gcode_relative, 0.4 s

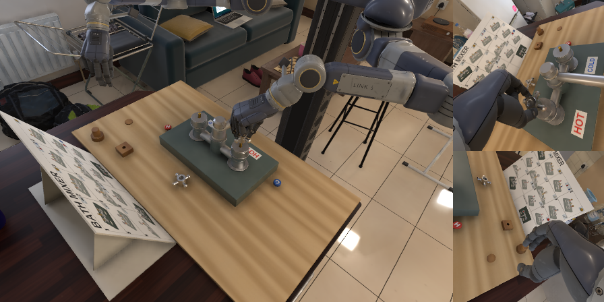R 599 -359 189, 0 0 -100, 70 71 0, 33, tips 15 23 125, 24 71 126, 6 71 125, -10 40 66, -21 39 60. L 470 88 183, 1 -4 -100, -71 70 -3, 9, tips 15 -31 124, 16 -64 126, 6 -45 63, -10 -42 56, -22 -42 51. Base. Camera 938 414 713, -53 -43 -73, -68 72 7

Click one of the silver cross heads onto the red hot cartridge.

T2 G91 G1 X-0.1 Y0.0 Z-17.9 A0.0 B0.0 C0.1 S0.0
